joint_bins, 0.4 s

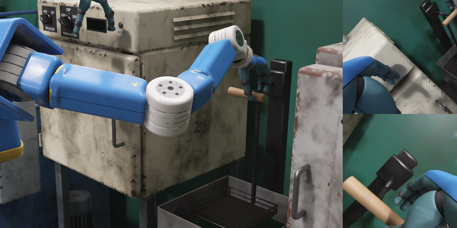R joints 53 61 -33 85 -126 58 -154, 739 -317 1259, 28 2 -96, 96 8 28, 39, tips 15 20 124, 21 74 126, 4 74 125. L joints 119 62 -72 122 94 -90 88, 441 38 1422, 0 0 -100, -100 0 0, 96, tips 15 12 123, 21 -106 124, 4 -106 125. Torso joints 799. Camera -372 -1272 1632, 62 73 -29, 77 -64 0

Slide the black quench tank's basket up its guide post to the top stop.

137 148 137 149 145 150 133 140 128 123 128 128 133 128 128 132 128 128 128 128 128 128 128 128 255 128 128 128 128 128 128 128 128 128 128
